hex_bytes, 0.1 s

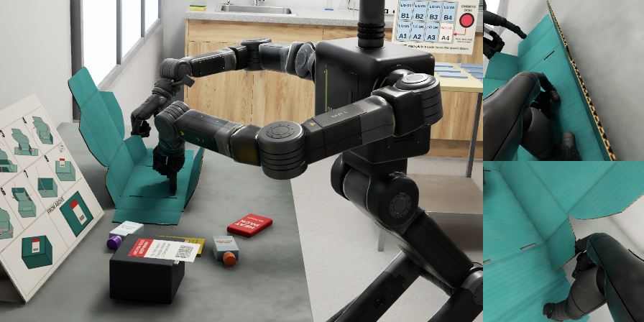R -225 604 2006, 10 98 -17, -82 -2 -57, 50, tips 15 3 124, 15 92 125, 6 44 75, -10 40 66, -21 39 59. L -141 641 1779, -8 100 -2, 9 -1 -100, 30, tips 16 -15 107, 16 -78 107, 6 -44 75, -10 -40 66, -21 -39 60. Base. Camera 1490, 1 30 95, 100 -4 0

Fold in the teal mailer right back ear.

8FA8327FE8008008007AD800800800800800800800800800800800800800800800800800800800800800A26800800800800800800800800800800800800800800800800800800
